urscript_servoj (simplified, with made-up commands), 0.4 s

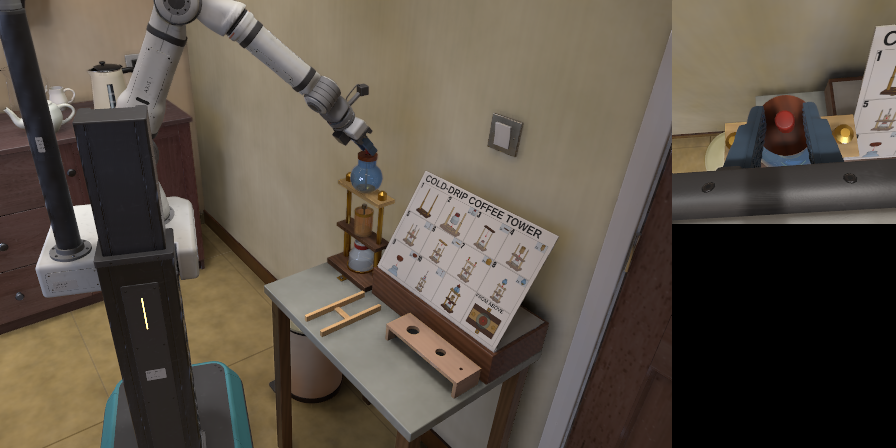R joints 100 18 112 60 23 98, 28 -599 401, 23 -63 -74, -94 -34 0, 31. Torso joints 537. Base. Camera -1246 -141 929, 83 -25 -49, -27 -96 3
servoj([1.7517, 0.3127, 1.9586, 1.0546, 0.4028, 1.7130])
rq_move(184)
set_torso([0.537])
set_base([0.000, 0.000, 0.0000])

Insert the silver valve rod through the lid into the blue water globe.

servoj([1.7649, 0.2655, 1.9704, 0.9907, 0.4299, 1.7737])
set_base([0.000, 0.000, 0.0001])
